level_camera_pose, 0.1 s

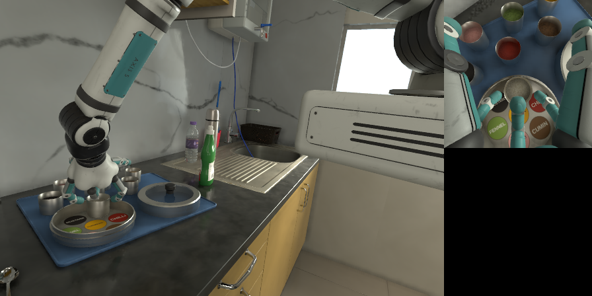R -297 290 624, -17 82 55, 76 46 -45, 104, tips 0 -118 127, 112 -36 130, 24 32 147, 12 -17 93, -39 -13 147. Base. Camera 1204, 2 22 98, 100 -9 0
R426572406483582555576546455104t500500500i500500500m500500500r500500500l500500500 B500500500

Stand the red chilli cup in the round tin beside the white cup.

R425566406483582555577546455104t500500501r500500501
